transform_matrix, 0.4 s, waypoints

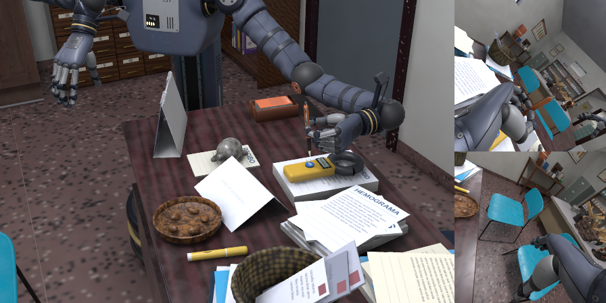R 589 34 973, 0 0 -100, 100 0 0, 96, tips 15 -12 123, 21 106 124, 4 106 125, -13 107 122, -28 104 102. L 503 557 919, 19 -98 -3, -98 -19 2, 0, tips 18 -37 106, 19 -55 107, 7 -45 63, -10 -43 56, -22 -42 51. Camera 1595 838 1527, -79 -34 -51, -38 93 -4
right matrix: 0.001 1.000 -0.001 0.589 1.000 -0.001 -0.001 0.034 -0.001 -0.001 -1.000 0.973; gripper: 0.096; thumb: 0.015 -0.012 0.123; index: 0.021 0.106 0.124; middle: 0.004 0.106 0.125; ring: -0.013 0.107 0.122; little: -0.028 0.104 0.102
left matrix: 0.028 -0.981 0.193 0.503 -0.025 -0.194 -0.981 0.557 0.999 0.023 -0.030 0.919; gripper: 0.000; thumb: 0.018 -0.037 0.106; index: 0.019 -0.055 0.107; middle: 0.007 -0.045 0.063; ring: -0.010 -0.043 0.056; little: -0.022 -0.042 0.051

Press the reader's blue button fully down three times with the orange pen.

right matrix: 0.001 1.000 0.000 0.588 1.000 -0.001 0.000 0.033 0.000 0.000 -1.000 0.973
left matrix: 0.119 -0.971 0.207 0.547 -0.290 -0.233 -0.928 0.522 0.950 0.051 -0.309 0.937; thumb: 0.018 -0.049 0.100; index: 0.023 -0.039 0.093; middle: 0.007 -0.044 0.063; little: -0.021 -0.042 0.051
